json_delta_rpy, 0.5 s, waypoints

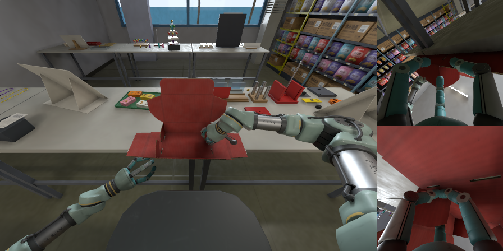R 544 -96 15, 41 26 -87, -54 84 0, 0, tips 0 -8 143, 3 1 143, -9 6 145. L 413 177 -11, 66 -75 0, 75 66 4, 45, tips 0 31 146, 26 -15 146, -26 -15 146. Base. Head 0 42. Camera 104 1 508, 74 0 -68, 0 -100 0

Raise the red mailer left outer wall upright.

{"right": {"position": {"x": -2.9, "y": -0.4, "z": -14.9}, "rotation": {"roll": 0.1, "pitch": 1.4, "yaw": 0.3}, "grip": 0.24, "thumb": {"thumb_x": 0.0, "thumb_y": 24.1, "thumb_z": -16.3}, "index": {"index_x": -30.2, "index_y": -16.5, "index_z": -29.9}, "middle": {"middle_x": 32.5, "middle_y": -19.4, "middle_z": -30.9}}, "left": {"position": {"x": 4.6, "y": 0.9, "z": 21.8}, "rotation": {"roll": 21.6, "pitch": -3.6, "yaw": -12.9}, "grip": 0.40, "thumb": {"thumb_x": 0.0, "thumb_y": 6.6, "thumb_z": 0.0}, "index": {"index_x": 5.2, "index_y": -2.5, "index_z": 0.0}, "middle": {"middle_x": -5.1, "middle_y": -2.7, "middle_z": 0.0}}}
